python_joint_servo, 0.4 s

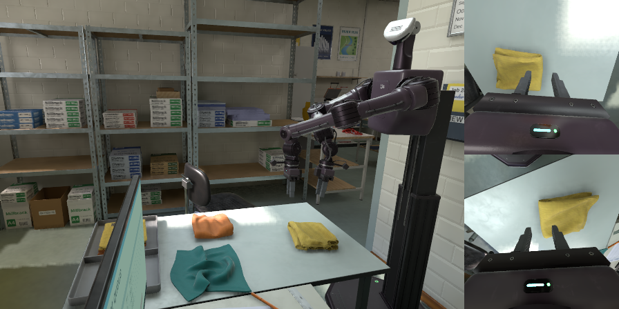R joints 65 8 -99 91 -66 -33 162, 377 86 166, 16 15 -98, -10 99 13, 42. L joints 75 13 -103 65 -76 -10 -31, 515 100 166, -1 13 -99, 10 -99 -13, 42. Torso joints 882. Base. Camera 720 1385 662, 5 -97 -24, -100 -6 2
right.servo_j([1.130, 0.136, -1.730, 1.588, -1.149, -0.572, 2.819])
right.gripper.move(0.042)
left.servo_j([1.313, 0.220, -1.801, 1.128, -1.323, -0.182, -0.537])
left.gripper.move(0.042)
torso.move(0.882)
base.move(0.000, 0.000, 0.000)

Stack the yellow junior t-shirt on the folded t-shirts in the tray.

right.servo_j([1.132, 0.157, -1.730, 1.597, -1.138, -0.566, 2.806])
left.servo_j([1.313, 0.195, -1.803, 1.100, -1.328, -0.177, -0.540])
base.move(-0.008, 0.026, 0.018)
